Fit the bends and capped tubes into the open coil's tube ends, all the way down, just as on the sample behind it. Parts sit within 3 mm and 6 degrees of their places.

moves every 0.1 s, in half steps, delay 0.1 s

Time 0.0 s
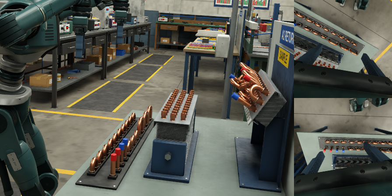C513 R444551608499600499491501600110e399529558 L473545692501600500491500600110e446499761

hold
R500494500e500494500 L500494500
R500482500e500482500 L500482500e500482500
R500468500e500468500 L500468500e500468500
R500464500e500462500 L500464500e500464500
R500474500e497472500 L500476500e500474500
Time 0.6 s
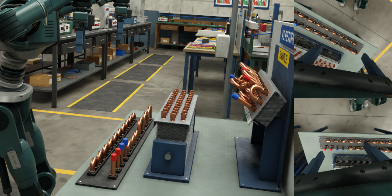C513 R444546608499600499491501600110e399526558 L473540692501600500491500600110e446495761

Re499488499 L500492500
R500500500
hold
hold
hold
B503497497
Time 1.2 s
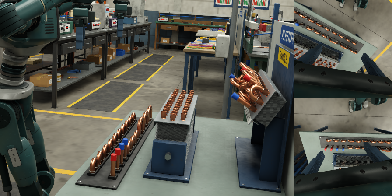C513 R444544608499600499491501600110e399522558 L473538692501600500491500600110e446492761

B510492491
B519485484
B527478478
B533471472
B538467467
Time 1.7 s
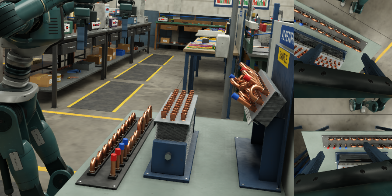C513 R448544600500600499495501600110e401522552 L480538683501600500495500600110e456492753

B541465464
B542464464
B541464464
B539466466
B535470470
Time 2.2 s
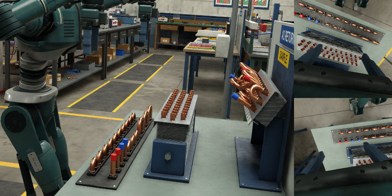C513 R458544573499600500508501600110e405522532 L501538651501600500508500600110e486492724

B529475475
B522481480
B514488487
B506495494
hold
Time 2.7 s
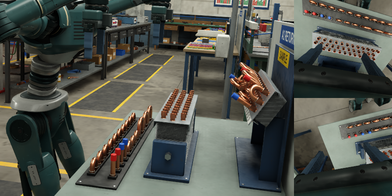C513 R463544554499600500517500599110e406522518 L512538628501600500516500599110e503492702

hold
hold
hold
R501512501500506500460 L497512500500494500460
R500524508500514500460 L491524506500486500460
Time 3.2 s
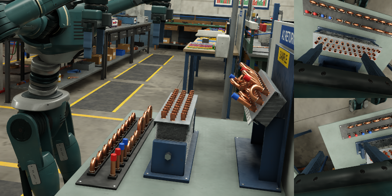C513 R462544554499600500517500599110e406522518 L512538628501600500517500599110e503492702

R500540514500526500460 L486544508500474500460
R501554518500534500460 L483558508500466500460
R501562518500538500460 L480568508500462500460
R501564518500538500460 L482568510500460500460
R501564518501540499460 L482568510500460500460
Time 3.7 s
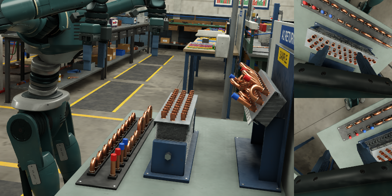C513 R462555558499600500540501592070e402518518 L508550630501600500493500600074e505495705

R501564518501538499468 L482566510500462500464
R501564516500538500500 L482568510500462500500
R500564517500538500500 L483568508500462500500e506518500
R501564516500540500500 L484568507500460500500e506518497
R501564516500540500500 L484568507500460500500e506520497
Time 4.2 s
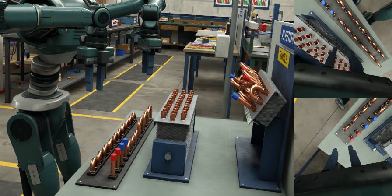C513 R462572562499600500569501572029e402519518 L504568632501600500458500591029e507501706

R501566516499540499500 L483570508499460501500
R501564516500538497500 L484570507499462501500
R500564514501538499500 L484568507500462500500
R500564511500538500500 L486568506500462500500
R500566511500540500500 L489570506500460500500
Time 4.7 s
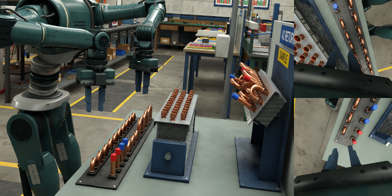C513 R463590566500600500590500543029e406526518 L499587634500600500429500571029e509508705

R501566513500540500500 L490570507500460500500
R500564511500538500500 L489568506500462500500
R500566508500538500500 L490570504500462500500
R501566507499538499500 L491570503500460500500
R501566507500538500500 L493570504500462500500e500538483
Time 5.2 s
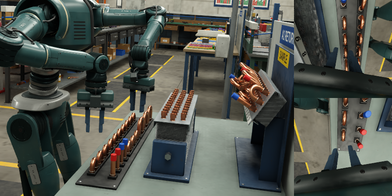C513 R463607569499600500600501509029e409538519 L496605636500600500409500541029e510518702

R500566506501532499500 L494572503500470500500
R499566504501524499500 L496570501500476500500
R500554503500514500500 L496556501
R501536501 L499538501
R500518500 L500518500499500499500
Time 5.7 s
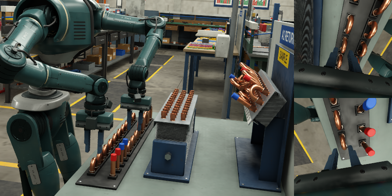C513 R463624571500600500599500483029e409549522 L495623637499600500401499517029e509529698

L500506500
hold
hold
R503510500 L499510501
R504520501 L496520501
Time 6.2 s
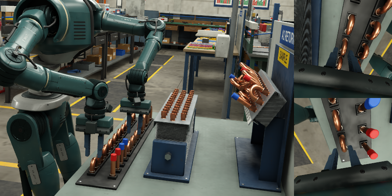C513 R463626571500600500599500483029e409550523 L495626637500600500401500517029e509530698

R503524503 L496526501
R501524501499498499494 L500526500500500500494
R500520500 L500522500
R500514500500500500500 L500516500
R501508501
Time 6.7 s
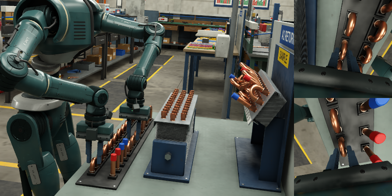C513 R463632571500600500599500484023e410554524 L494632637500600500402500517023e508534697

hold
R500500500
R499498499500500500477 L500500500500500500477
hold
R500500500
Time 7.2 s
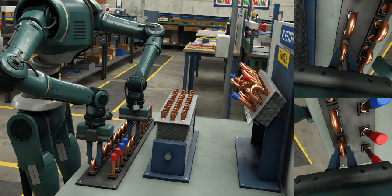C513 R463633571500600500599500483016e410554524 L494633637500600500402500517016e508535697

hold
R501498501 L500498500
R503484500 L500482500
R506464503 L503460500500498500500
R515438510 L506428503500488500500
R528420517 L510406507500476500500
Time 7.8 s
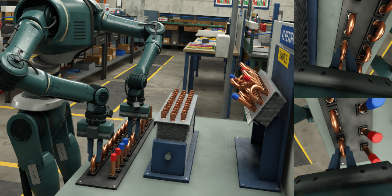C513 R464629571500600500599500483015e410553524 L494629637500600500401500517015e509533698

R541414524 L515398510501468501500
R551418532 L524398513501462501500e501432533
R556426534 L531404517501462501500
R562430537 L539406523501460499500
R565434540e587524532 L546414527500460500500
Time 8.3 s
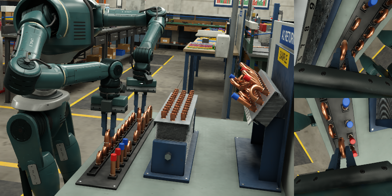C513 R475608578500600500599500484015e421557526 L500603640500600500401500488015e510516707

R566438542e595500528 L556422532500462500500
R569442544e600474522 L565430537501462501500
R572444544e600458522 L572440542501460501500
R573446543e593446523 L577452544500460500500
R575448544e587440529 L584460546501462499500
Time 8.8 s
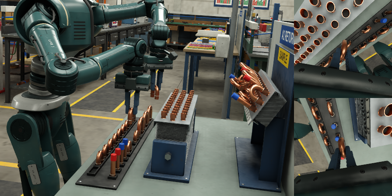C513 R493592589500600499599500483015e446555533 L515583649499600500412499453015e507506720

R576454546e580436533 L586472547501462499500
R577458547e575432536 L587484549500462500500
R575466544e565452543 L583500547500470500500
R568474540501500499500 L576510543500478500500
R548490529 L554518529
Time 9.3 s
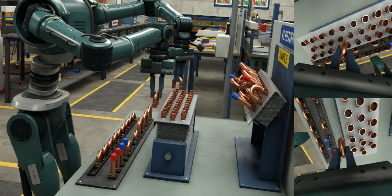C513 R513581600500600499599500483015e468539543 L537577662499600500432499426015e506505727

R528502517 L531520517500496497500
R513506507 L511514506
hold
hold
hold
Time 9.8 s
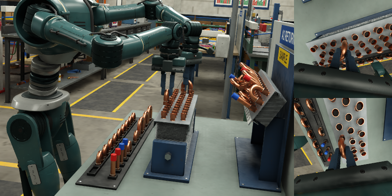C513 R520580605500600500599500483015e473539548 L545580666500600500436500423015e506508728

R500506497 L500506500501500499500
R503514494 L501512501503500497500
R503522494 L501520501
R501526496 L500526500
R500526500 L500526500
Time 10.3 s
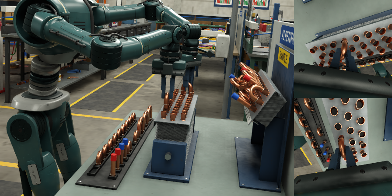C513 R521584604500600500599500483015e472540548 L545583666502600501436502423015e506509727

R500522500500500500510 L501520499500500500510
R500512500500500500508 L501512499500500500508
hold
R500500500
R500498500 L499496501
